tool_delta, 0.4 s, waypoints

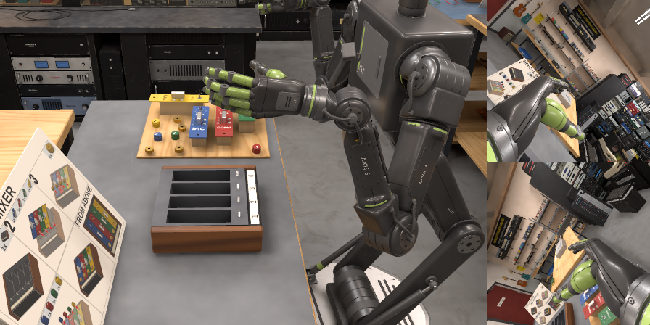R 54 418 1513, -53 -7 -85, -85 11 52, 96, tips 15 -12 123, 24 105 124, 6 106 125, -10 39 70, -21 39 63. L -11 363 849, -73 -9 68, 67 13 73, 96, tips 15 12 123, 21 -106 124, 4 -106 125, -13 -107 122, -28 -104 102. Base. Camera 782, 1 55 83, 100 -2 0

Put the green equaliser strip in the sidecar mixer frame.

R500498513502483493481t500514501i500484501m500487500r500501495l500500497 L500500500
